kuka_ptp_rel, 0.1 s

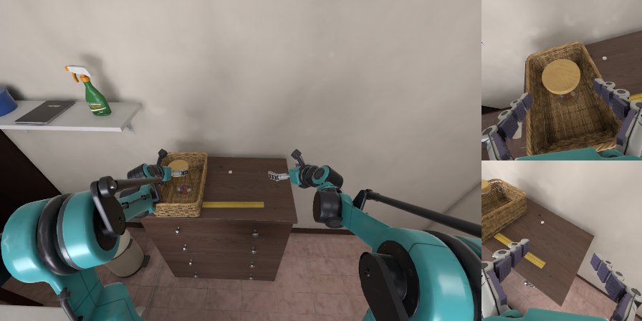R joints 7 16 132 36 46 134, 659 -150 274, 74 33 -59, 41 -91 0, 116. L joints 19 27 135 22 45 150, 688 332 219, 75 -2 -66, -4 -100 0, 116. Torso joints 309. Camera 59 4 872, 74 3 -68, 4 -100 0

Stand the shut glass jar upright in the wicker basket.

L: PTP_REL {A1 0.74, A2 -3.29, A3 -1.35, A4 0.65, A5 0.30, A6 -0.94}
